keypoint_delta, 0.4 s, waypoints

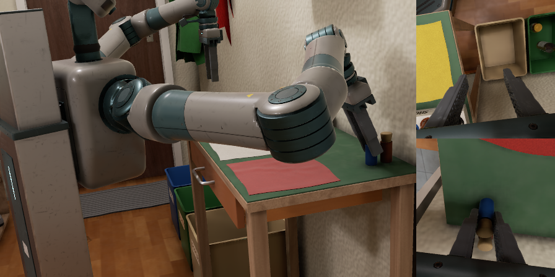R 334 354 1058, 39 91 9, -22 0 98, 25. L -9 268 1723, 0 100 0, -22 0 98, 60. Base. Camera 1176, -2 27 96, 100 9 0

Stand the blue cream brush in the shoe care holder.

R485456526498500508502500493 L500500500 B500500500
